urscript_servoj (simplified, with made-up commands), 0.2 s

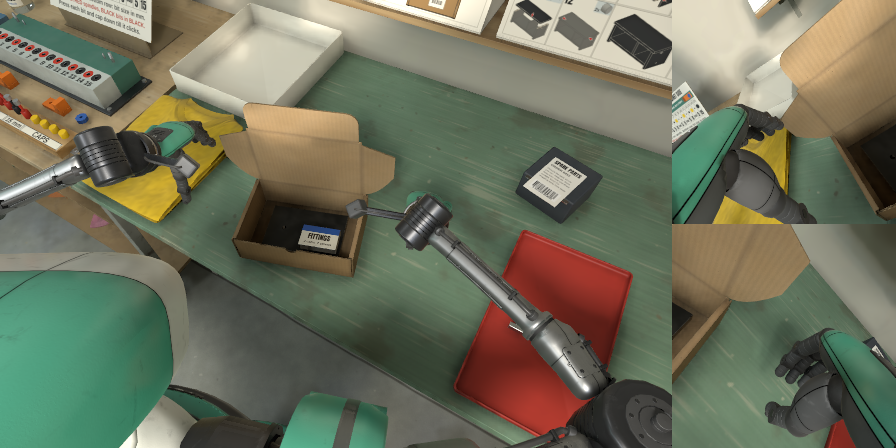R joints 70 67 -72 118 47 -67 59, 511 -239 116, 0 1 -100, 100 -5 0, 30, tips 15 24 124, 21 69 126, 4 69 126, -13 70 122, -28 72 109. L joints 72 55 -58 128 44 -86 61, 498 151 240, 17 0 -99, -99 2 -17, 96, tips 15 12 123, 21 -105 124, 4 -107 125, -12 -107 122, -27 -101 104. Torso joints 260. Base. Camera 43 -237 838, 53 17 -83, 21 -98 -6
right: servoj([1.2164, 1.1757, -1.2634, 2.0583, 0.8224, -1.1626, 1.0314])
right: rq_move(177)
right: set_thumb([0.015, 0.024, 0.124])
right: set_index([0.021, 0.069, 0.126])
right: set_middle([0.004, 0.069, 0.126])
right: set_ring([-0.013, 0.070, 0.122])
right: set_little([-0.028, 0.072, 0.109])
left: servoj([1.2534, 0.9658, -1.0047, 2.2284, 0.7720, -1.5065, 1.0706])
left: rq_move(0)
left: set_thumb([0.015, 0.012, 0.123])
left: set_index([0.021, -0.105, 0.124])
left: set_middle([0.004, -0.107, 0.125])
left: set_ring([-0.012, -0.107, 0.122])
left: set_little([-0.027, -0.101, 0.104])
set_torso([0.260])
set_base([0.000, 0.000, 0.0000])

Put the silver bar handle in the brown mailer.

right: servoj([1.1749, 1.3254, -1.2612, 2.1130, 0.8281, -1.0964, 1.0507])
right: set_thumb([0.015, 0.025, 0.125])
right: set_index([0.021, 0.068, 0.125])
right: set_middle([0.004, 0.069, 0.125])
right: set_ring([-0.013, 0.071, 0.122])
right: set_little([-0.027, 0.072, 0.109])
left: servoj([1.2535, 0.9651, -1.0055, 2.2274, 0.7709, -1.5068, 1.0702])
left: set_thumb([0.016, 0.012, 0.123])
left: set_index([0.021, -0.105, 0.125])
left: set_little([-0.028, -0.105, 0.102])
